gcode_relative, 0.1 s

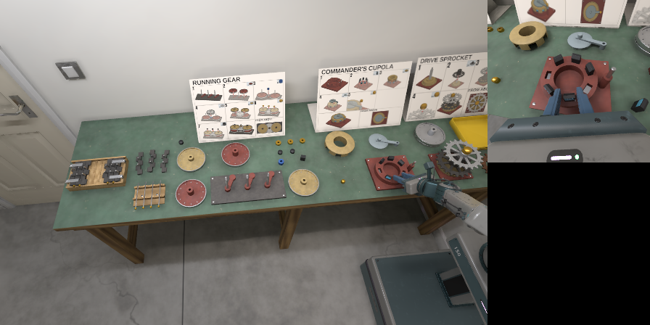R 309 -372 55, 17 -72 -67, -97 -23 0, 30. Base. Camera 988 168 1127, -2 -53 -84, -100 9 -3

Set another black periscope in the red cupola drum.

G91 G1 X2.1 Y-0.9 Z10.5 A0.0 B0.0 C0.5 S30.0
